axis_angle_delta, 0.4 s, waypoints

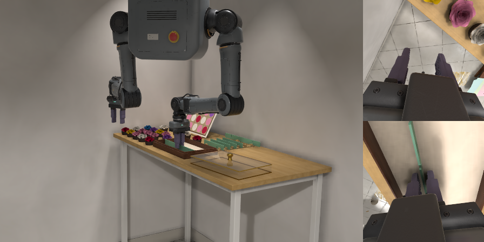R 213 35 809, 0 -1 -100, 80 -60 1, 16. L 323 444 887, 0 0 -100, -20 -98 0, 50. Base. Camera -1831 -785 1299, 92 36 -16, 37 -93 1

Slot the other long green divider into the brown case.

right position: 0.6 -0.5 2.4; gripper: 3.0
left position: 0.0 0.0 0.0
base: 0.0 0.0 0.0
